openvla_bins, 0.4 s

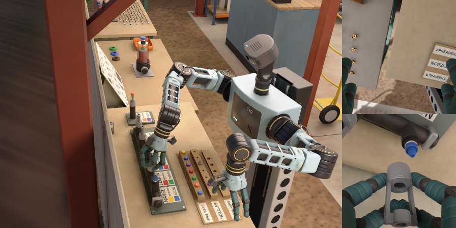R -88 199 1588, -37 89 26, 62 45 -64, 21, tips 19 -19 129, 19 19 130, -19 4 125, -19 -5 125. L 191 285 1339, -4 84 54, -45 -50 74, 112, tips 19 66 131, 19 -66 131, -19 -66 131, -19 66 131. Base. Camera 2076, 5 -84 -54

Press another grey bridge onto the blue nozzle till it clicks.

134 137 129 129 129 129 15 128 128 128 128 128 128 128 128 128 128 128 128 128 128 128 128 128 128 255 128 128 128 128 128 128 128 128 128 128 128 128 128 128 128
